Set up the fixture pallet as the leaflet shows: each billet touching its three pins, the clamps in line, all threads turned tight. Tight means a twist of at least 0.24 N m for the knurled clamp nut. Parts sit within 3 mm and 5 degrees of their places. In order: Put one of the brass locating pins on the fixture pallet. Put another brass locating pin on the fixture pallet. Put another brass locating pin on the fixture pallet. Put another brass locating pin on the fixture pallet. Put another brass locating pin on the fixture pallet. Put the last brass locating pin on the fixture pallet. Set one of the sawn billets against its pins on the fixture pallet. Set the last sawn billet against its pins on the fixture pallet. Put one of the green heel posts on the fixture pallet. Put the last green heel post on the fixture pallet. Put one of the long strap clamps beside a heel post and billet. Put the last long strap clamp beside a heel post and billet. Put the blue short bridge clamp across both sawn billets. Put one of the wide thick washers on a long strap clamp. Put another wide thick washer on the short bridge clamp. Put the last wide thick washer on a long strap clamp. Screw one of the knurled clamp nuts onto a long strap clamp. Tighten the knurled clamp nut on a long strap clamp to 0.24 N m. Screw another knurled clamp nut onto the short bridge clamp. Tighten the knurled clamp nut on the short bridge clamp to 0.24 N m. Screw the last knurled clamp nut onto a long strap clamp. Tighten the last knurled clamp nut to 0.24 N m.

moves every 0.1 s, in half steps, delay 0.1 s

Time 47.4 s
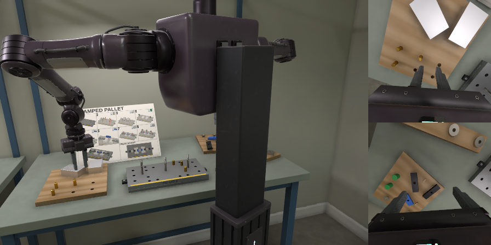C516 R551590562500600500442500419110e617501536 L391613475500600500581500559029e397502413

L477530491
L493520495
hold
hold
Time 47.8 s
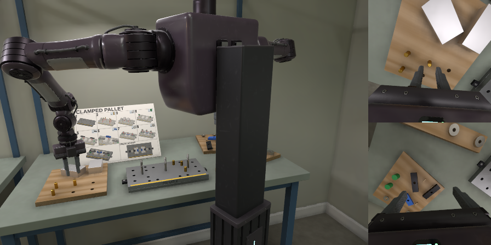C516 R551590562500600500442500419110e617501536 L388618474500600500581500559029e397504414

hold
hold
hold
L500516498
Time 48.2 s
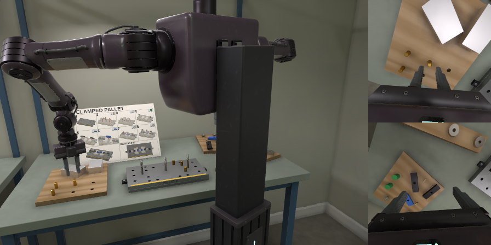C516 R551590562500600500442500419110e617501536 L388618473500600500581500559029e397503414

L500532498
L502538498
L502534500
L502530498
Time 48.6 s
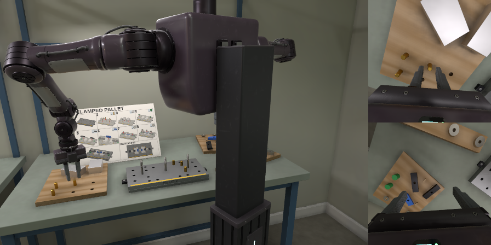C516 R551590562500600500442500419110e617501536 L388625473500600500581500559029e398507417

L502526498
L502514498
hold
hold
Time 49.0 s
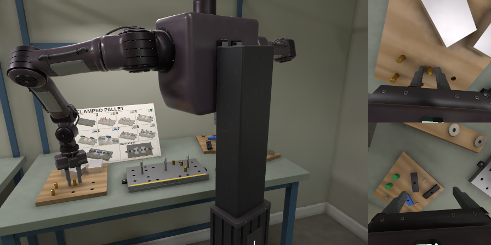C516 R551590562500600500442500419110e617501536 L388629473500600500581500559029e398509419

L500498498502500500471
hold
L502500500
hold
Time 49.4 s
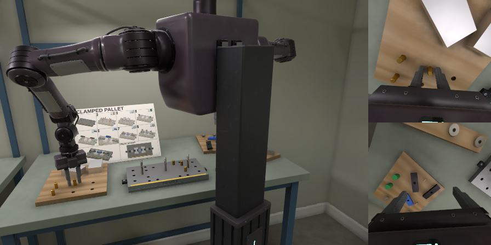C516 R551590562500600500442500419110e617501536 L388629473500600500581500559013e398509418

hold
hold
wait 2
L502478498
L504458499
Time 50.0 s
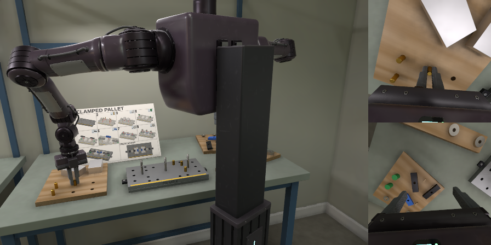C516 R551590562500600500442500419110e617501536 L388627473500600500581500559011e398508417

L517450504
L538454512
L563468525e499488523
L584486535
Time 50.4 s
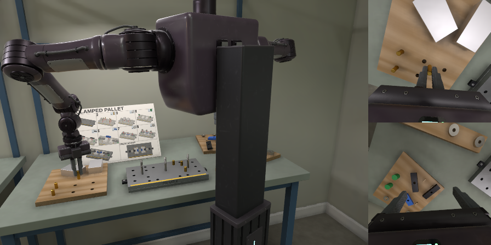C516 R551590562500600500442500419110e617501536 L396618477500600501581500559011e397504416

L595494538
L597498538
L595496538
L594496536
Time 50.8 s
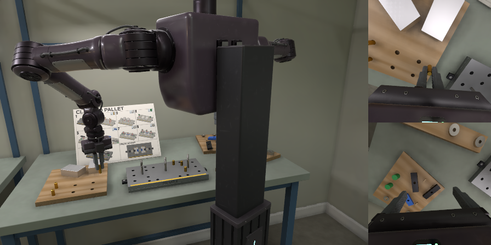C516 R551591562500600500442500419110e617501536 L417617486500600500581500559011e398506426

L595494538e513508569
L595496538
L595496538
L597496538
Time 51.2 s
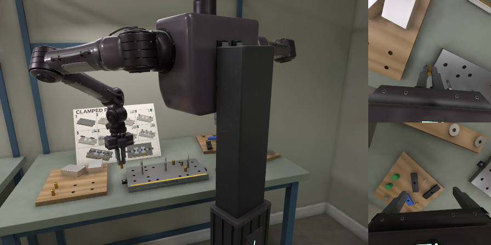C516 R552590562500600500442500419110e617502536 L438617495500600500581500559011e402509442

L594494536
L592496535
L583500533
L572508529e544514562
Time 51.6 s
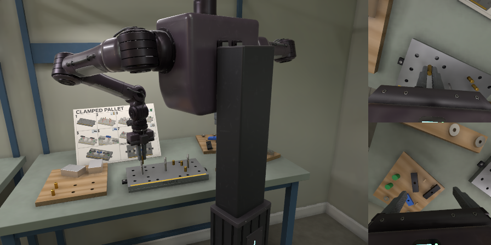C516 R552591562500600500442500419110e617502536 L458616503500600500581500559011e410514457

L549522518
L522532507
L504530499
L499524496
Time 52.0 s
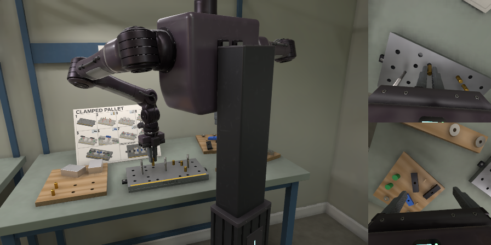C516 R552591562500600500442500419110e617501536 L465622506500600500581500559011e416517463

L499524496
L500524498
L500514498
L500504498
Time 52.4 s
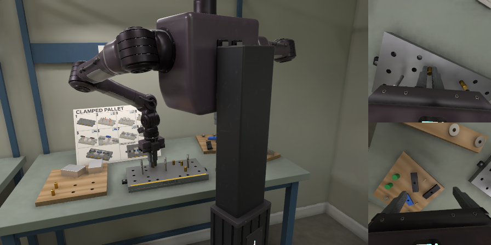C516 R552590562500600500442500419110e617501536 L465627506500600500581500559011e417520463

hold
hold
L499500496500500500518
hold
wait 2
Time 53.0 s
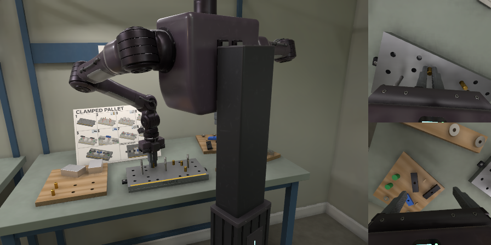C516 R552591562500600500442500419110e617501536 L465627506500600500581500559015e417520463

hold
hold
L500484498
L500460498
